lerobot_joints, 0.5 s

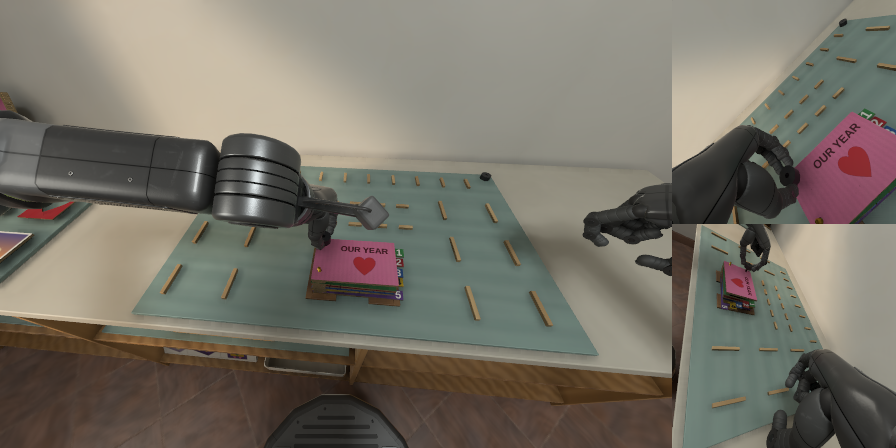R joints 111 99 -72 114 117 -81 -25, 370 -403 147, 0 0 -100, 70 71 0, 18, tips 17 23 106, 17 70 108, 6 43 74, -10 40 66, -21 39 60. L joints 122 30 -93 126 70 -80 83, 443 23 96, 0 -1 -100, -96 27 0, 19, tips 15 -30 124, 23 -65 125, 6 -63 125, -10 -42 56, -22 -42 51. Torso joints 147. Base. Head 0 36. Camera 189 -2 419, 66 0 -75, 0 -100 0
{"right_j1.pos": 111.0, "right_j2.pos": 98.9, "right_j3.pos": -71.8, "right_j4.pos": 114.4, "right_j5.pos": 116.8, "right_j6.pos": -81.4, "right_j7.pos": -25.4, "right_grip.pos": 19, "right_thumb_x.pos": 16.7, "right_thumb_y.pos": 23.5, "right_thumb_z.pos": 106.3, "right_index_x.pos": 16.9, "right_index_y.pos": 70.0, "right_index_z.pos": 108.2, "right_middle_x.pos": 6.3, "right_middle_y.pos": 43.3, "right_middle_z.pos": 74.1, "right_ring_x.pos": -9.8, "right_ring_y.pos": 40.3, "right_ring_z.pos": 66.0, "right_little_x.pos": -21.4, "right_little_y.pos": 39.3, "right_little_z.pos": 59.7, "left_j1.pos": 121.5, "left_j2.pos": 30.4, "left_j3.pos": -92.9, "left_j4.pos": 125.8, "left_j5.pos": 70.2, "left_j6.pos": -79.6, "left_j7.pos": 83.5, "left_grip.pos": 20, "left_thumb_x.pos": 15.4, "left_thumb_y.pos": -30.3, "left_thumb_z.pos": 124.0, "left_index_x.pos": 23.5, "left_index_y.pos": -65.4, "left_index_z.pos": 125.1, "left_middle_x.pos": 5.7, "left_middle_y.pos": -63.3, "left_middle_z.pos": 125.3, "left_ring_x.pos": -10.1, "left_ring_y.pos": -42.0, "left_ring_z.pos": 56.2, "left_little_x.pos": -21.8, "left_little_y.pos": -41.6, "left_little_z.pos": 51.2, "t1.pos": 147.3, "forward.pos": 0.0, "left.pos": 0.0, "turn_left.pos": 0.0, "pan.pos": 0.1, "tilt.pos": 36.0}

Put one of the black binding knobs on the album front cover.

{"right_j1.pos": 111.0, "right_j2.pos": 98.9, "right_j3.pos": -71.8, "right_j4.pos": 114.3, "right_j5.pos": 116.8, "right_j6.pos": -81.4, "right_j7.pos": -25.5, "right_grip.pos": 20, "right_thumb_x.pos": 16.6, "right_thumb_y.pos": 23.3, "right_thumb_z.pos": 106.3, "right_index_x.pos": 16.9, "right_index_y.pos": 69.8, "right_index_z.pos": 108.2, "right_middle_x.pos": 6.3, "right_middle_y.pos": 43.6, "right_middle_z.pos": 73.8, "right_ring_x.pos": -9.8, "right_ring_y.pos": 40.4, "right_ring_z.pos": 65.5, "right_little_x.pos": -21.2, "right_little_y.pos": 39.2, "right_little_z.pos": 59.7, "left_j1.pos": 120.1, "left_j2.pos": 31.1, "left_j3.pos": -93.4, "left_j4.pos": 126.7, "left_j5.pos": 68.2, "left_j6.pos": -78.6, "left_j7.pos": 84.5, "left_grip.pos": 5, "left_thumb_x.pos": 15.0, "left_thumb_y.pos": -43.3, "left_thumb_z.pos": 120.5, "left_index_x.pos": 22.7, "left_index_y.pos": -59.1, "left_index_z.pos": 123.3, "left_middle_x.pos": 5.6, "left_middle_y.pos": -55.5, "left_middle_z.pos": 122.3, "left_ring_x.pos": -10.1, "left_ring_y.pos": -42.6, "left_ring_z.pos": 55.6, "left_little_x.pos": -21.2, "left_little_y.pos": -40.7, "left_little_z.pos": 51.8, "t1.pos": 147.3, "forward.pos": 0.0, "left.pos": 0.0, "turn_left.pos": 0.0, "pan.pos": 0.1, "tilt.pos": 36.0}
